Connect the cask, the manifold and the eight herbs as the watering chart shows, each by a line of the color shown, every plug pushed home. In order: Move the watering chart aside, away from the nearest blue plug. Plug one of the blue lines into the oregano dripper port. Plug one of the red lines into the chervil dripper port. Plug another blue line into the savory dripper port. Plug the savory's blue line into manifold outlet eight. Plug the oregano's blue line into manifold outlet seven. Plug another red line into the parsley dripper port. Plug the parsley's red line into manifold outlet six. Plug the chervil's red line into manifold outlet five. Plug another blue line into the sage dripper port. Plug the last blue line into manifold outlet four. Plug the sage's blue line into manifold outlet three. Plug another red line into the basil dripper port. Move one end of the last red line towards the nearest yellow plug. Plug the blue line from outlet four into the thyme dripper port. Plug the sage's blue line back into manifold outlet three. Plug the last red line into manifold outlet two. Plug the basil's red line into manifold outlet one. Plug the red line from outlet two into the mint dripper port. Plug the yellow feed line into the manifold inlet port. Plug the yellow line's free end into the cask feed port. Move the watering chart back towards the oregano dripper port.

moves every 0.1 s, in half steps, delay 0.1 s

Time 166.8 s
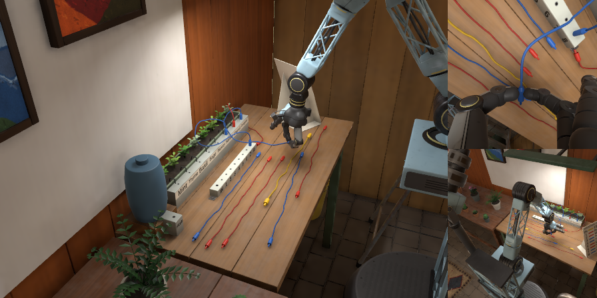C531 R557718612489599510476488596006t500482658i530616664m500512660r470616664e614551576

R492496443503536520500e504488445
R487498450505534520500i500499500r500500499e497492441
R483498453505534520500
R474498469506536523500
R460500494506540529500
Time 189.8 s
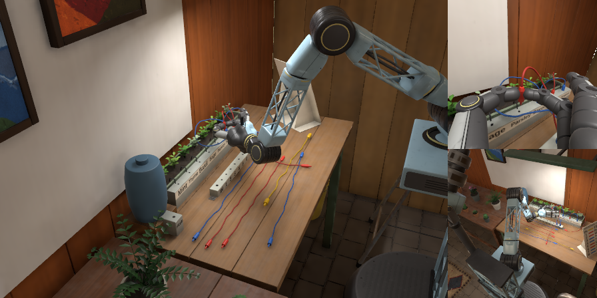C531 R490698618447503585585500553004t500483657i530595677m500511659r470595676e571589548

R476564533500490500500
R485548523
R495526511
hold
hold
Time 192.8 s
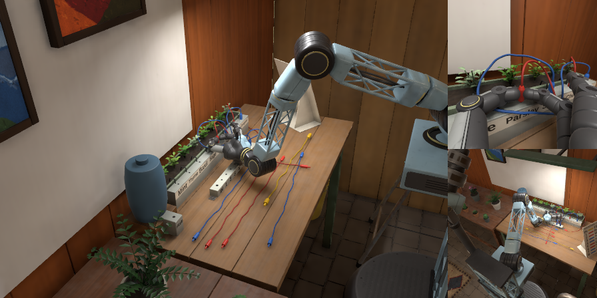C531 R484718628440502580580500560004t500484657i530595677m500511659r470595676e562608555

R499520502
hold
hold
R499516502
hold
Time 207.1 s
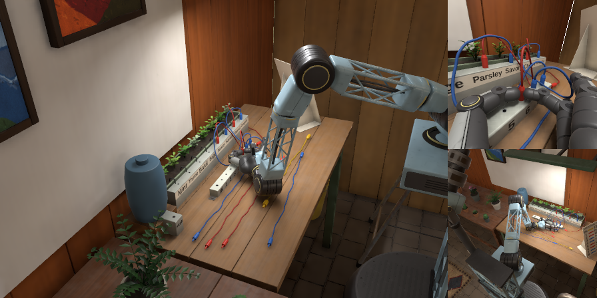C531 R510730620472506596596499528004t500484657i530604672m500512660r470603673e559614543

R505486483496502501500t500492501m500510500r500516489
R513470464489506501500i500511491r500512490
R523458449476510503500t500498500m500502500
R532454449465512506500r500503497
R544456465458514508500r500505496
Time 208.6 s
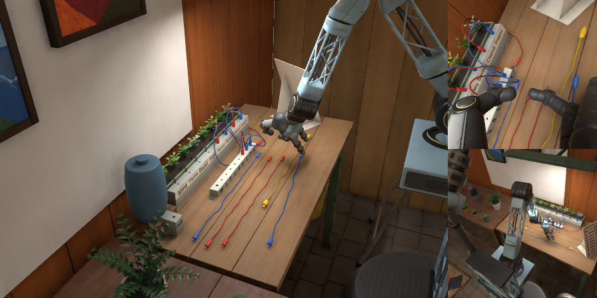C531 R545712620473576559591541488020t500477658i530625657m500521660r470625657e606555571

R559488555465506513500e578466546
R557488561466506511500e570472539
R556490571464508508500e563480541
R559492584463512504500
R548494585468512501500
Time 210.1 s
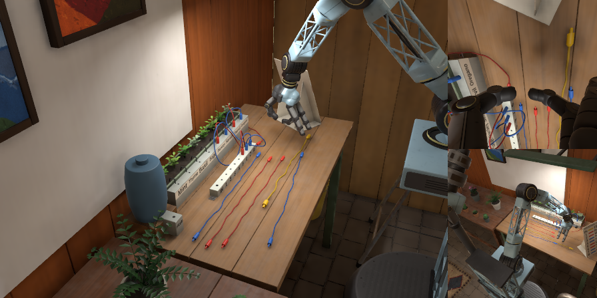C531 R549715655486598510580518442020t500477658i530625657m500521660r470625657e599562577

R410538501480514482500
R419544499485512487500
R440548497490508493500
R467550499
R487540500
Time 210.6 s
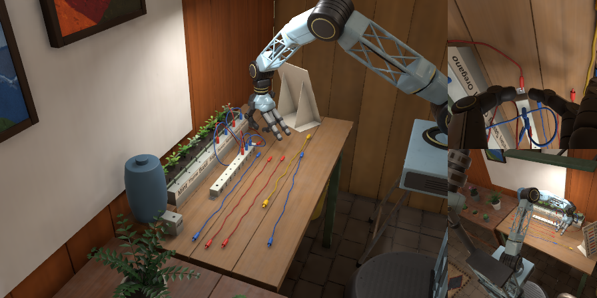C531 R530726655499600497574498433020t500477658i530625657m500521660r470625657e578585577

R496520499
hold
hold
R501498502500500500500
hold
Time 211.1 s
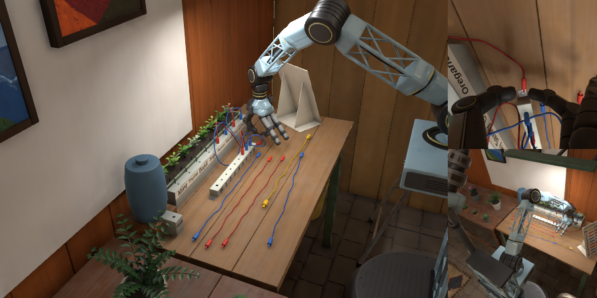C531 R529730655498600497574499433020t500477658i530625657m500521660r470625657e576589579

hold
hold
R504526493500492500500
R507550490502486501500
R505556491500488500500
R501540496
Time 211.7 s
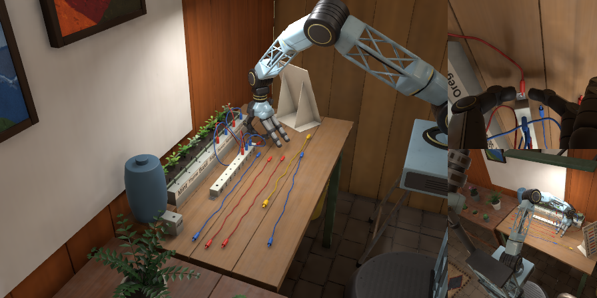C531 R530735654499600497577499437020t500477658i530625657m500521660r470625657e575591580

R500526500
R500520500
R500512500
hold
hold
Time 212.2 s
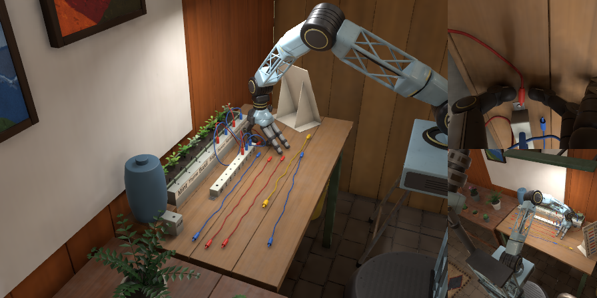C531 R530742654499600497579499438020t500477657i530625657m500521660r470625657e573594582

Rt500503501m500497501
Rt500504501m500496501
R501502498500500500500m500495501
R501504498t500504500m500495500
Rm500495500
Rt500503500m500495500
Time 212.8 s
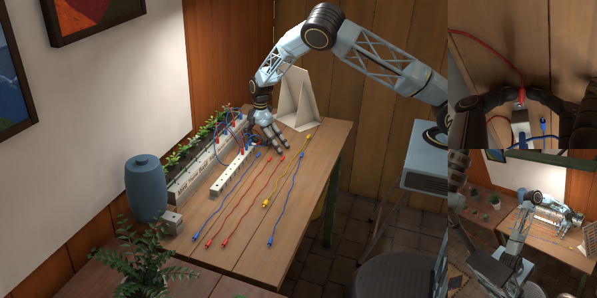C531 R530742654498600497579499438011t500481658i530625657m500516660r470625657e574594582

Rt500500499i500499500m500497498
Rt500505497i500496503m500489494r500496503
Rt500510494i500493506m500482489r500493506
Rt500512493i500492506m500481488r500493506
Rt500513493i500492506m500481488r500492506
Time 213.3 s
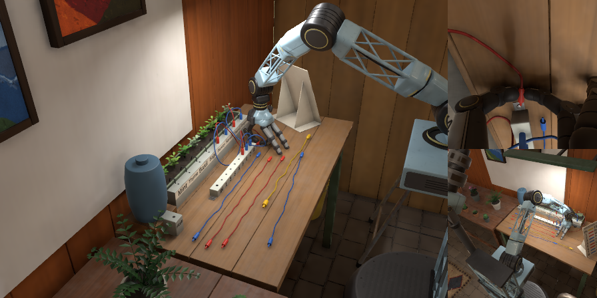C531 R530742654498600497579499438005t500482657i530622659m500511659r470621660e574594582

Ri500492506r500492506
Rt500513494i500492506m500480489r500492506
Ri500492506r500492506
hold
Ri500492505m500480487r500492505
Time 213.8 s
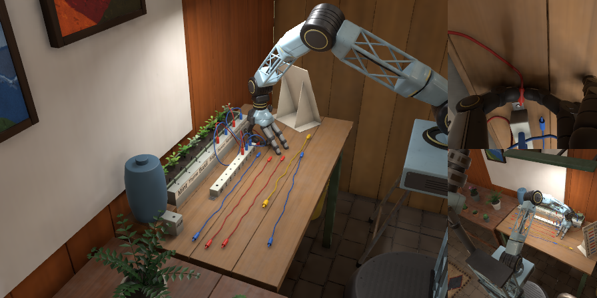C531 R530742653500600496579498438004t500484657i530617663m500511659r470615665e573595582

R499500502
R499494502i500492505r500492505
R499486502i500492505r500492505
R500476500i500492505r500492505
R500464500i500492505r500492505
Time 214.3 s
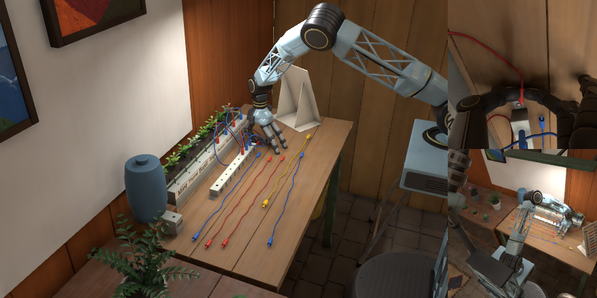C531 R530740654500600496579498438004t500484657i530610667m500511660r470608669e574594581

R500456500i500493504r500492504
R500464500i500493504
R501482498i500493504r500496502
Ri500494503r500496502
hold
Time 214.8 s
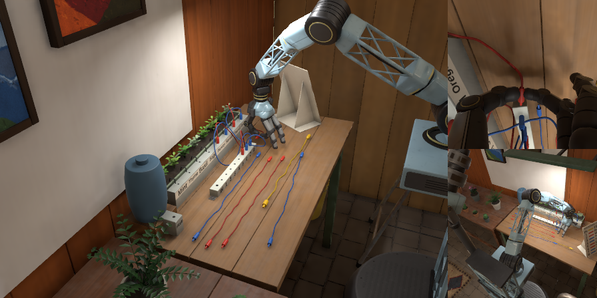C531 R530732653498600497579499438004t500484657i530599674m500511660r470598675e576588579

hold
R499470502
R501440502502500501500
R502410501507494504500
R504404501513484506500
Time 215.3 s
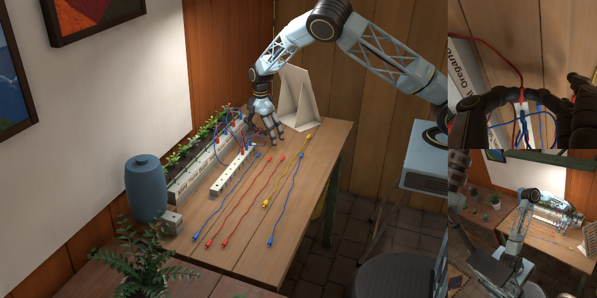C531 R530726654498600497579500438004t500484657i530596676m500511660r470595677e578585578

R502408501523474513500
R502422499531466522500
R504430495536464527500
R504436495535466529500
R504448495530474526500e580432497
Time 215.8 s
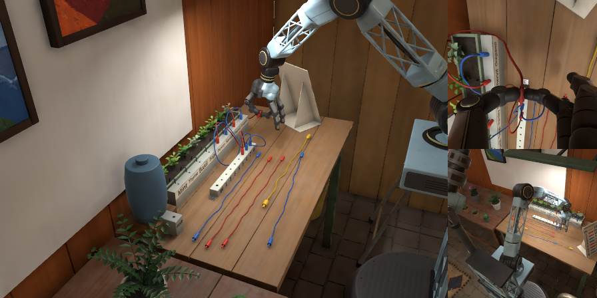C531 R530705654482597516589523461004t500484657i530595676m500511660r470595677e594564568

R504460495523482519500
R502468492520486516500
R502466494518486516500
R506460493521488514500
R507454490526490512500
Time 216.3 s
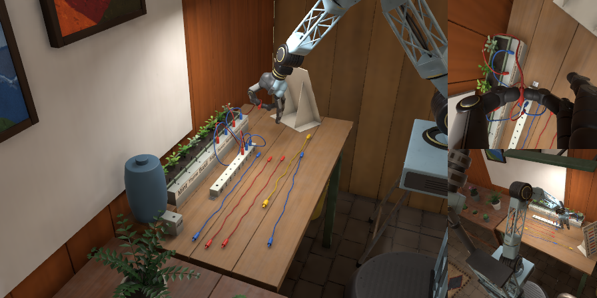C531 R530693653461586532588545485004t500484657i530595676m500511660r470595677e612551571

R509452484528490510500
R508450486528492510500
R510454488528496504500e538478484
R506458485527500500500e516484461
R508460481528502496500e509486455
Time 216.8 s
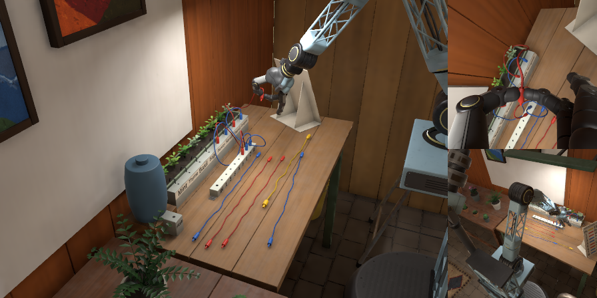C531 R533681651452573548584553503004t500484657i530595676m500512660r470595677e628543573

R513454485534504491500e509488457
R515448484542508483500e505492456
R516444480549510477500
R517446478552510473500
R519446478554508472500
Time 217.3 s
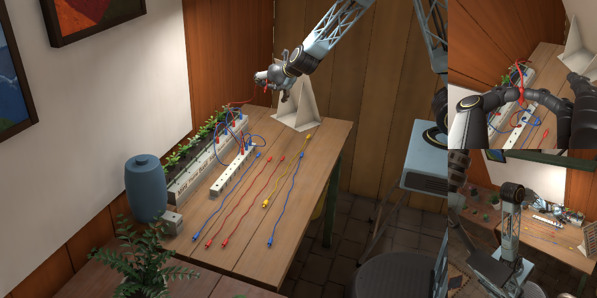C531 R536668646461558571590540516004t500484657i530595676m500511660r470595677e630540562

R519446477556506473500
R517442476556504473500
R516440473555502475500
R496482470542500483500
R468538468527498493500
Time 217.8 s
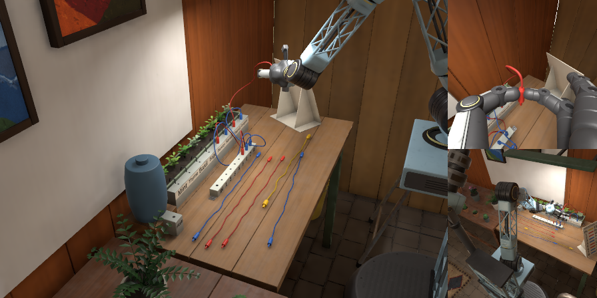C531 R541652641474527593597507525004t500484657i530595676m500512660r470595677e625541553

R447586461517494499500
R443606452510492501500
R450612444508490502500
R453612440507488504500
R455612439508486502500
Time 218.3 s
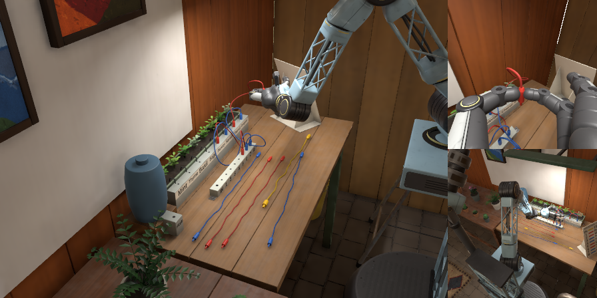C531 R531670630470514594595500530004t500484657i530595676m500512660r470595677e600557549

R456608437508486502500
R457606433507486504500e412602458
R457608433507486504500e420606453
R457606433505488504500
R457602440505490504500
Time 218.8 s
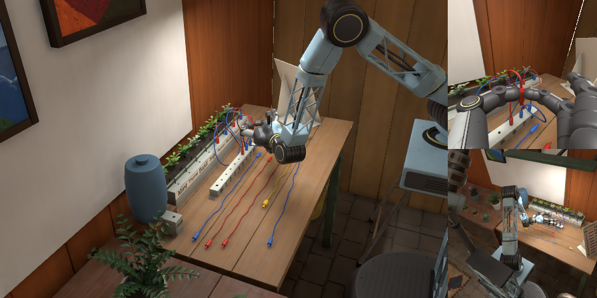C531 R519699613459506591591501541004t500484657i530595676m500511660r470595677e576582540

R458590467504492501500
R458578500502492501500
R465556527502494501500
R475536534
R484518525
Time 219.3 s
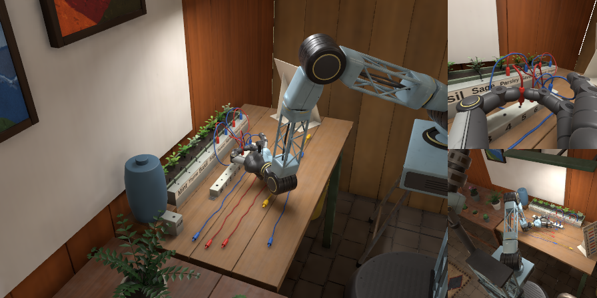C531 R508720608454502589589501546004t500484657i530595676m500511660r470595677e563606536

hold
hold
R502498501t500514492i500499501m500478486
hold
hold
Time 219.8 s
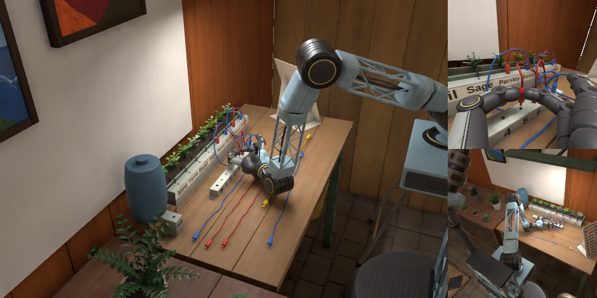C531 R506723611453502588588500547004t500484657i530595676m500511660r470595677e562608538

hold
hold
R500506500
R500512500
R499512502
R499510504
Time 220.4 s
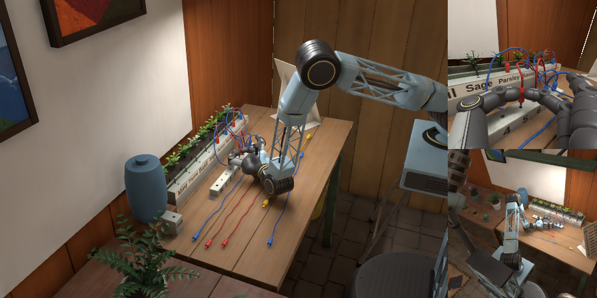C531 R506724611453502588588500547004t500484657i530595677m500512660r470595677e561609538

R499508504
R499510502
R499508502
R500506500
R500504500
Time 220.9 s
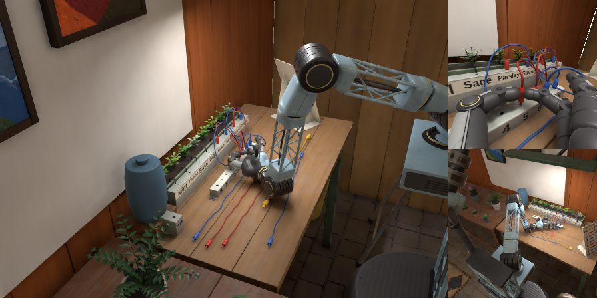C531 R506727611453502588588500547003t500484657i530595677m500511660r470595677e560612538

R502506499
hold
hold
hold
R500508500
R500512500
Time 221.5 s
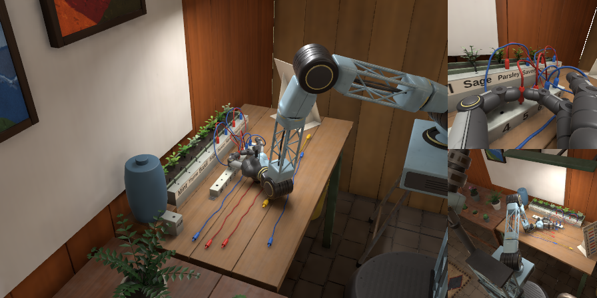C531 R506727611453502588588501547003t500484657i530595677m500511660r470595677e560612538

R500516500
R500516500
R500518500
R500520500
R500516500
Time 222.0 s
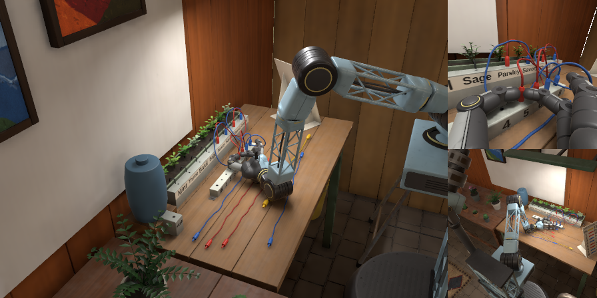C531 R506729611453502588588500547003t500484657i530595677m500511660r470595677e559614539

hold
hold
hold
hold
R500506500t500507497m500488494
R500500500t500500501m500499500
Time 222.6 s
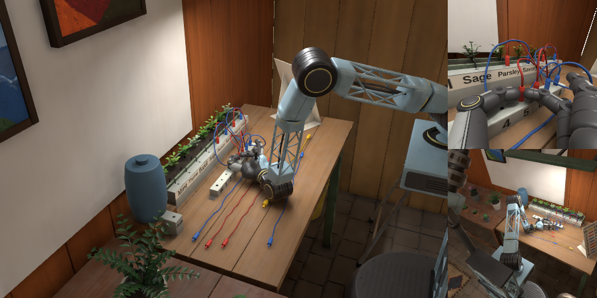C531 R506729611453502588588500547003t500484657i530595677m500511660r470594677e559615538

R500498500t500499500m500501500
R501496498
R509484484498500499500t500499499m500501499
R519470464495498496500t500498500
R526456439488496490500t500495500i500507497m500506500r500507497
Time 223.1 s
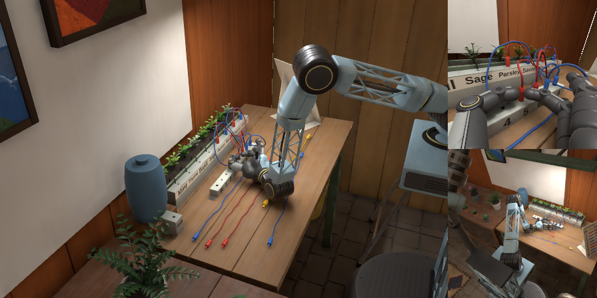C531 R507727609453503588588500547006t500483657i530595677m500513660r470594677e560613538

R523450421484494483500t500494500i500517491m500508500r500517491e549398475
R502452407478492475500t500496500i500518489r500517490e558390480
R479462396474490469500i500515490m500503500r500515490e562394489
R456472393472492467500i500513490r500512491
R446484392470496466500i500511491r500512491
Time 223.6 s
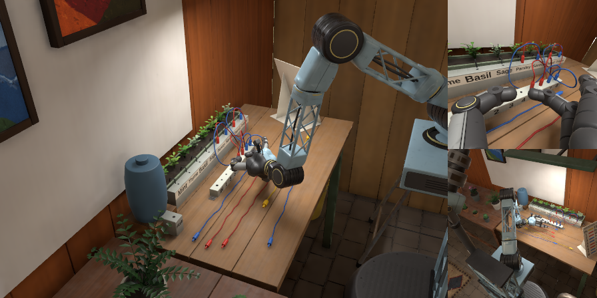C531 R507717586450528582584492554019t500478657i530614665m500520660r470614666e572589533

R440492393471500464500i500508494
R442498393470504466500r500505496
R444504392470510468500r500502498
R447506389469516470500
R447506389470520474500
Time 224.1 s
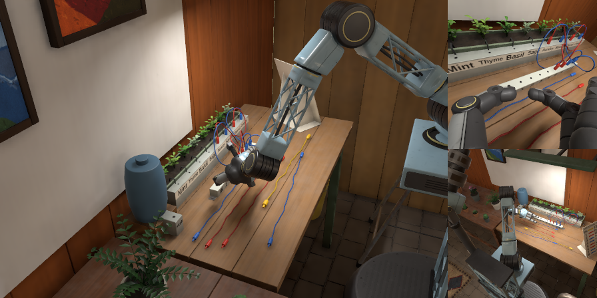C531 R493717558466560573582482554019t500477657i530624657m500520660r470624658e578580534

R449502389473524479500r500503497
R451500390476530483500i500500499
R449496389477532485500
R448494393478532489500i500501499
R450494400481528492500r500504496
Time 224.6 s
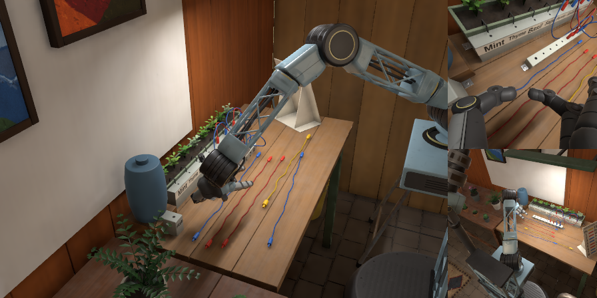C531 R481717529494578562590478537019t500477657i530624657m500520660r470622660e569594533

R453506413485524495500
R457522427488518497500
R465536454494512498500r500503497
R476544483498506499500
R488534499r500503497
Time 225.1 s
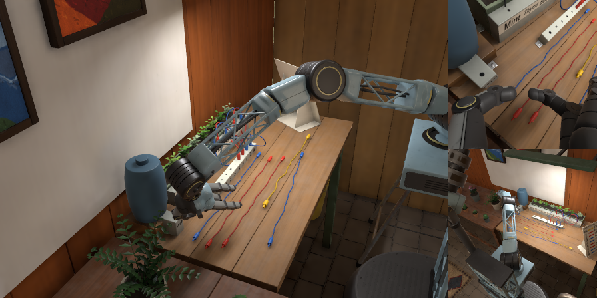C531 R470721510507584553594477524019t500477657i530625657m500520660r470621660e561617524

R494516505499500502500
R499502502
Rr500503497
hold
hold
Rr500503497
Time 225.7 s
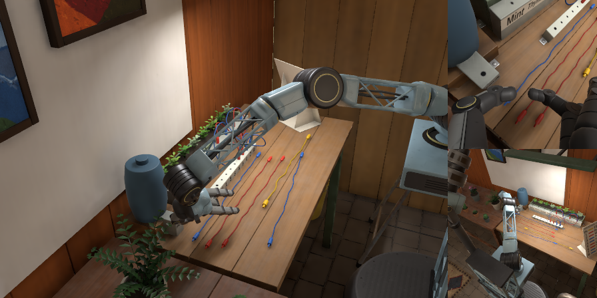C531 R469724511507585553595478523019t500477657i530625657m500520660r470620661e559621523

hold
Rr500503497
Rr500503497
Rr500506494
R499518502
R498542506
R496556505
R494554505
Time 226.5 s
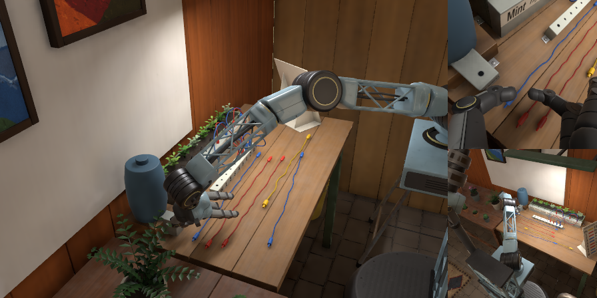C531 R469730511507585553595478523019t500477657i530625657m500520660r470619662e559624523

R496544501
R499536502
R500524500
R502514501
R511508497
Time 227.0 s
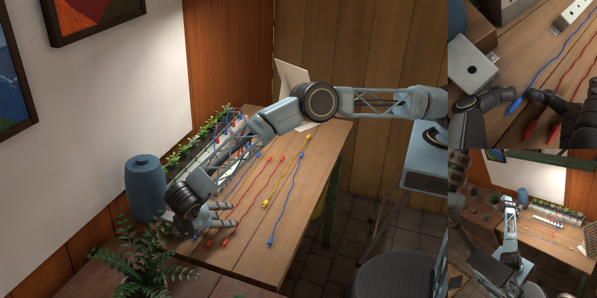C531 R468739512507584553595478523019t500477657i530625657m500520660r470619662e557632523

R523502492e505476491
R533502487t500500501e509468492
R534502485e505474497
R521496492
R507486498t500499501
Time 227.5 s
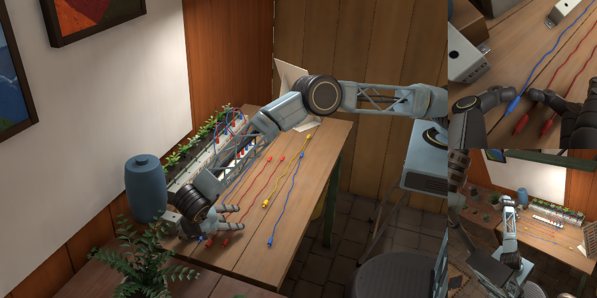C531 R474740509506584553595478523019t500478657i530625657m500520660r470619662e558626522

R498466501
R496448501
R498456501
hold
R501498502
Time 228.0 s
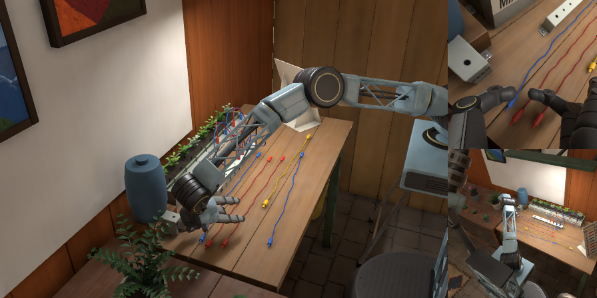C531 R474731509506585553595478524020t500477658i530625657m500520660r470619662e560621523

hold
R500496500
R500484500496504499500
R500468500491510502500
R499458502482520505500
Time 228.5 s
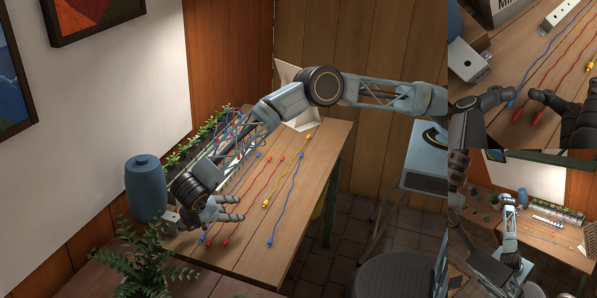C531 R474729509508585551595478522020t500477658i530625657m500520660r470619662e560620524

R500462500471530506500
R500466500464536508500
R500472500462538510500
R498482493461538513500
R496500484462538516500e507472583
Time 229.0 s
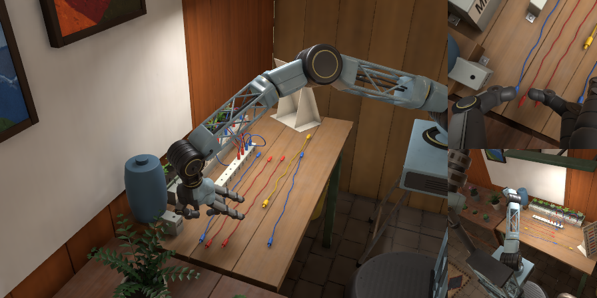C531 R474721508511596525599489499020t500477658i530625657m500520660r470619662e561610538

R497516482464536516500e508478586
R498530487463534518500e508486588
R500538494473522513500e501504573
R501540498488510507500e495520544
R499528498
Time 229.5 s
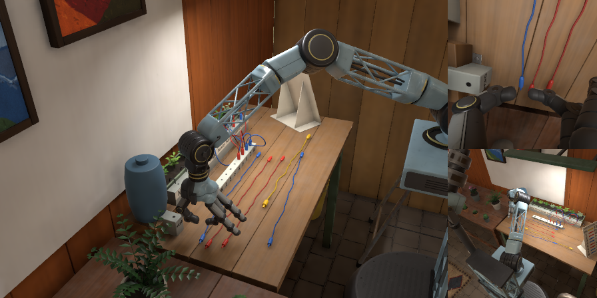C531 R473727504501600498597498474020t500477658i530625657m500520660r470619662e563606557

R500514500
hold
hold
hold
hold
hold
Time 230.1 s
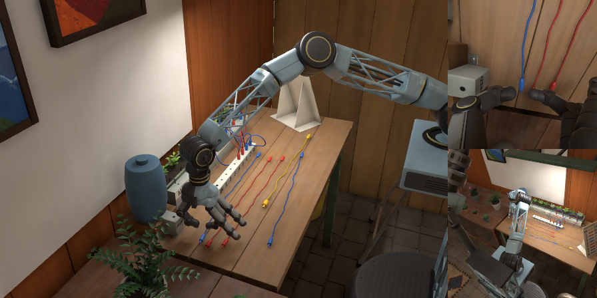C531 R473730504500600497597499474020t500477658i530625657m500520660r470619662e562609559

R501524498498492501500
R499548498498486501500
R500554500500488500500
R500540500
R500526500
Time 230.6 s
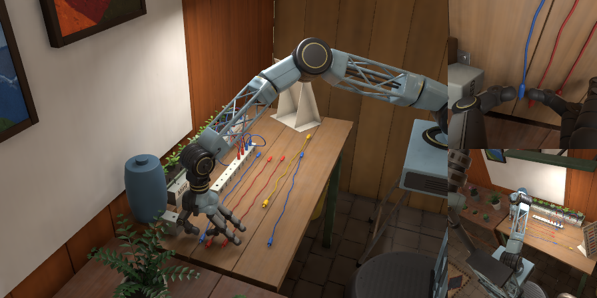C531 R473738504501600496598499481020t500477658i530625657m500520660r470619662e560613559

R499522502
hold
hold
Rr500506494
Rm500501501r500507494
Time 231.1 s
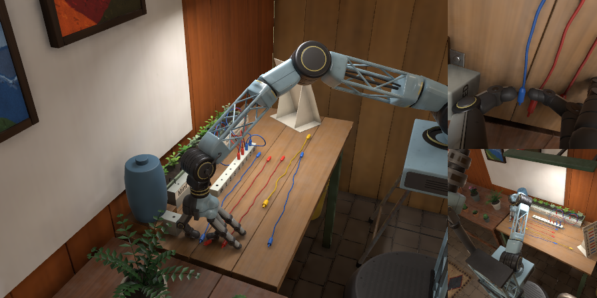C531 R473741504500600496598499481019t500477658i530625657m500520660r470619662e559616559

Rt500503500m500497501r500506495
Rt500505500m500496500
Rm500495500
Rt500504500m500495500
Rt500503500m500496500
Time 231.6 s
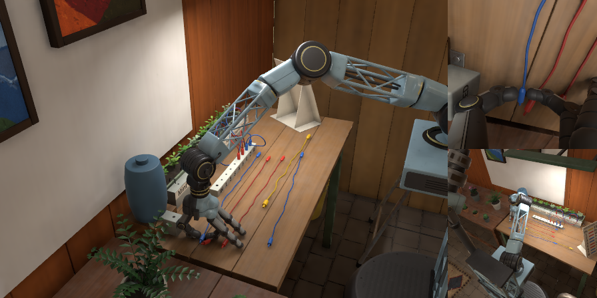C531 R472741504500600496598499481012t500481657i530625657m500517660r470625657e559616559

Rt500503500m500495500
Rt500501499i500499501m500496498r500499501
Rt500506496i500494505m500488493r500496503
Rt500512493i500493506m500480488r500492506
Rt500513493i500492506m500479488r500493506
